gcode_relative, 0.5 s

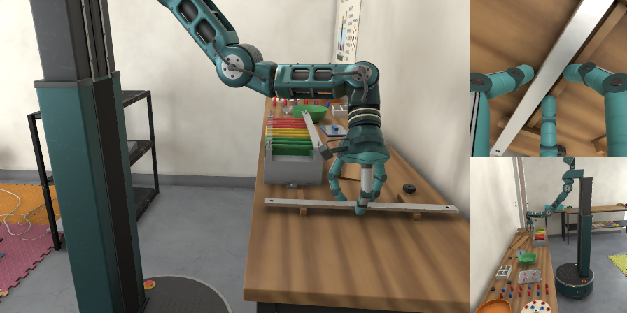R 543 -206 25, 0 0 -100, 1 100 0, 40, tips 0 -28 152, 25 14 152, -25 14 153. Base. Camera 359 -883 355, -9 94 -33, 100 9 -1

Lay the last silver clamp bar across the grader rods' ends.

G91 G1 X0.0 Y0.0 Z0.0 A0.0 B0.0 C0.0 S28.4
M100 (thumb) 0.0 3.0 0.3
M100 (index) -4.9 -2.3 0.1
M100 (middle) 8.1 -4.6 0.2
